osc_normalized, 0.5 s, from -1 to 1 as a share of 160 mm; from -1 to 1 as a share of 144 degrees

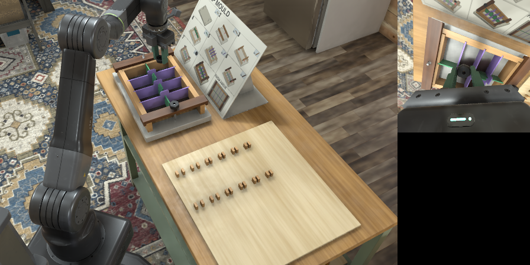R 704 -35 142, -1 -1 -100, -39 -92 1, 32. Base. Camera -395 -523 1084, 63 20 -75, 30 -96 -1

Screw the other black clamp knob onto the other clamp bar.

[0.278, 0.511, -0.074, 0.000, 0.000, 0.069, 1.00, 0.000, 0.000, 0.000]
